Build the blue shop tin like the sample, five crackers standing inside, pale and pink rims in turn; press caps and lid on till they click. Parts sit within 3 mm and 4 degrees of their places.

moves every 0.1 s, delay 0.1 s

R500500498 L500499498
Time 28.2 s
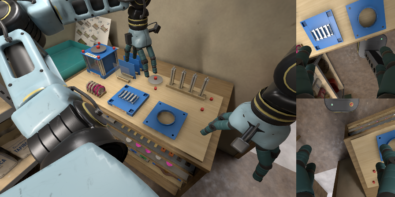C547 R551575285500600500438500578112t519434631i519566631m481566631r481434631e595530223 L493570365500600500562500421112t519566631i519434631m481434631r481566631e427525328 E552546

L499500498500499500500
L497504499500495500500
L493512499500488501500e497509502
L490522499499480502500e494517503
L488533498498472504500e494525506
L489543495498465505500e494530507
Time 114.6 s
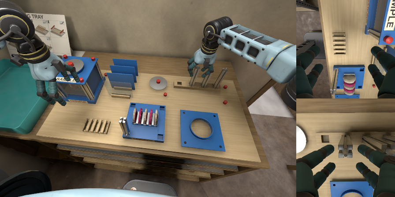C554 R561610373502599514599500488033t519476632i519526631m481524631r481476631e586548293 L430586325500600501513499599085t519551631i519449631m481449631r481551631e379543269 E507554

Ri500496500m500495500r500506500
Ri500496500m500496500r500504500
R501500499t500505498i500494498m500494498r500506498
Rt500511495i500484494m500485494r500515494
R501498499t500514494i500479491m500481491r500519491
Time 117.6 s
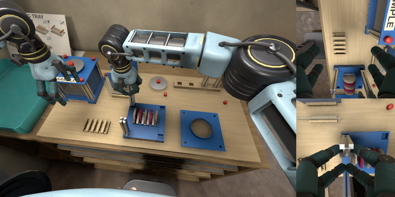C554 R482601337502599514599500487017t519485631i519518631m481507628r481493628e550540297 L431586325500600501513499599085t519551631i519449631m481449631r481551631e379543269 E507554

Rt500507498m500499500
R501499499t500506498i500491497m500501500r500499500
R500505500501500499500t500505498i500492497m500502500r500498500
R500511500t500504499i500494498m500503501r500497501
R500514500i500493498
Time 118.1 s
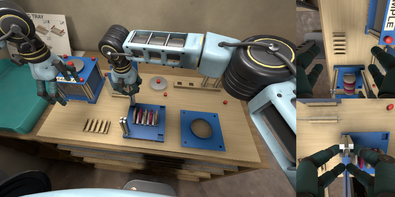C554 R481602337502599514599499487017t519485631i519518631m481509628r481492628e550540297 L431586325500600501513499599085t519551631i519449631m481449631r481551631e379543269 E507554

R500515499t500507497i500488496m500498499r500503499
R501515498m500496498r500505498
R501514498m500496499r500504499
R501510498i500487495m500497499r500503498
Rt500509497i500485494m500495498r500504498
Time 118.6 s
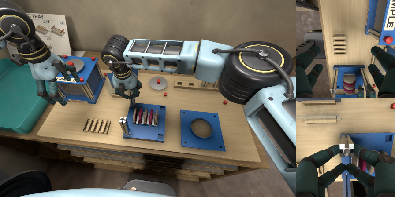C554 R481608337503599515599499487017t519485631i519518631m481507628r481494628e549544297 L431586325500600501513499599085t519551631i519449631m481449631r481551631e379543269 E507554

hold
Ri500485494m500495498r500505498
Ri500484494m500495498
hold
Rt500505499i500492498m500498499r500502499
Rt500501500i500501500m500501500r500499500
Rt500498500i500502500m500502500r500498500
Rt500496500i500504500m500504500r500496500
Rt500489500i500510500m500513502r500487502
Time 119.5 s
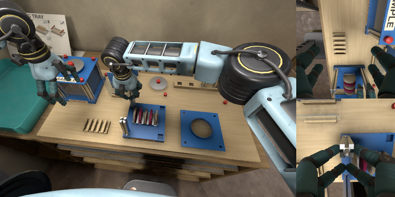C554 R481609337503599515599499487019t519484631i519520631m481508628r481493628e549544297 L431586325500600501513499599085t519551631i519449631m481449631r481551631e379543269 E507554

R501500499t500486500i500513500m500518503r500481503
Rt500490500i500507500m500517502r500483502
Rm500511501r500488501
Rm500506501
Rm500503501
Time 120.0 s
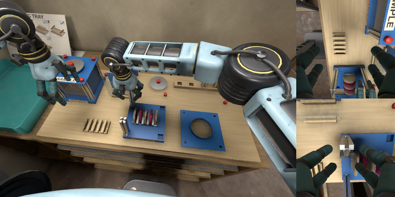C554 R481609337503599515599499487044t519470631i519530631m481526630r481474630e549544297 L431586325500600501513499599085t519551631i519449631m481449631r481551631e379543269 E507554

R501498499
R501495499m500501500
R502487499m500501500
R502477499
R509466501
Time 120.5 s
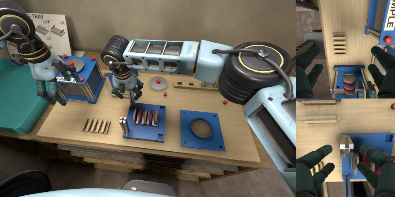C554 R481607337503599515599499487044t519470631i519530631m481530631r481471631e549543297 L431586325500600501513499599085t519551631i519449631m481449631r481551631e379543269 E507554

R522455506
R541456513
R560466520
R574480524
R582490527
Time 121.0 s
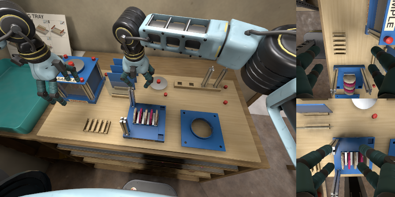C554 R495592342502599515599499488044t519470631i519530631m481530631r481471631e559536297 L431586325500600501513499599085t519551631i519449631m481449631r481551631e379543269 E507554

R584493528
R585494528499500500500
R584495527
R585495527
R585495527
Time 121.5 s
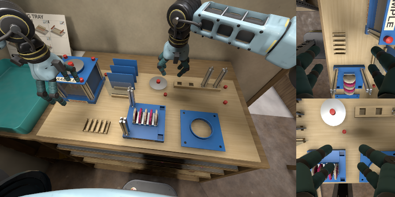C554 R528589354502599514599500488044t519470631i519530631m481530631r481471631e581536294 L430586325500600501513499599085t519551631i519449631m481449631r481551631e379543269 E507554

R585495528
R584499528
R583507527
R575521524500499500500
R562536519
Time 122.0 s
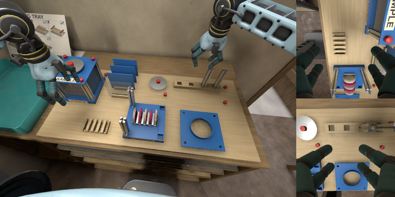C554 R561589366502599514599500488044t519470631i519530631m481530631r481471631e593538289 L430586325500600501513499599085t519551631i519449631m481449631r481551631e379543269 E507554

R545545514
R527546508
R514540504
R505532501
R502522499
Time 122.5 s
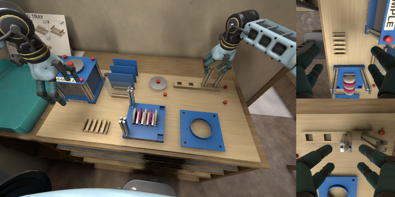C554 R576606371501599513599500489044t519470631i519530631m481530631r481471631e595546288 L430586325500600501513499599085t519551631i519449631m481449631r481551631e378543268 E507554

hold
hold
R500501499
hold
hold
R500500498t500506500i500494500m500494500r500505501 L507504506t500494500i500506500m500506500r500495500
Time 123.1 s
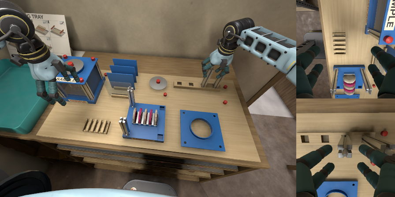C554 R577610371502599514599500489044t519470631i519530631m481530631r481471631e594549289 L430586325500600501513499599085t519551631i519449631m481449631r481551631e378543269 E507554

R499500497t500512500i500488500m500488500r500511501 L515509515t500488500i500512500m500512500r500489500e509489519
Rt500512500i500488500m500488500r500511500 L526517529501499500500t500488500m500512500r500489500
Rt500506500i500494500m500494500r500506500 L535522541502499500500t500489500i500511500m500512500r500489500
R501500499t500507498i500490497m500490497r500510497 L543528550503499500500t500488500i500512500m500512500r500489500
Rt500504500i500495500m500496500r500505500 L547531555504499500500t500488500i500512500m500512500r500489500
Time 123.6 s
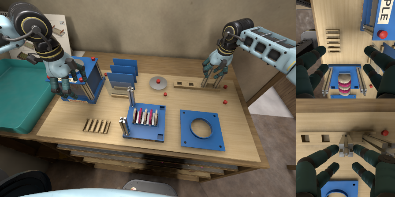C554 R576610371502599514599500489021t519482631i519519631m481519631r481481631e595549289 L437591332500600501513499599061t519538631i519460631m481461631r481540631e383539277 E507554

Rt500507498i500489497m500490497r500510497 L548531554504499499500t500488500i500512500m500512500r500488500
R501497498t500514494i500479491m500481492r500518492 L545529551504499499500t500495500i500510500m500505500r500488500
R500488498t500520490i500470484m500474485r500526485e497491501 L537524541t500496500i500506500m500506500r500494500
R498476496t500518491i500472485m500482489r500518489e499486501 L528518531503499499500i500502499m500502499r500498499
R489463486t500518492i500472486m500484491r500516491 L517510517t500492498i500509497m500511497r500491497
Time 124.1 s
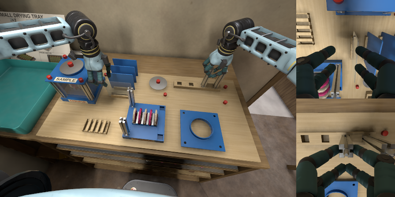C555 R576609370502599514599500489015t519485630i519517631m481505627r481494627e595546288 L455603355500600503511497599031t519523631i519476631m481475631r481524632e402538299 E507554

R477459471m500485492 Lt500499500i500502500m500501500r500498500
R462467454i500471485m500484491 L503501501m500500501
R450481441 Lm500498501r500502501
R444492433499501500500
R441497430i500472486m500485492r500515492
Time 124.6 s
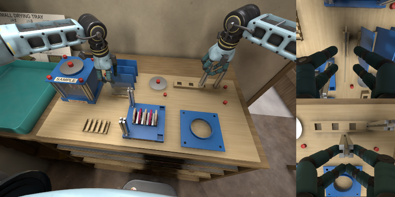C554 R566597359502599515599500489015t519485630i519517631m481505627r481494627e602541283 L459606358501600505511495599026t519522631i519479631m481478631r481522631e405539301 E507554

R440498429
R440498429
R440498428
R440498428t500517493i500473487m500486492r500514492e485490510
R440498429
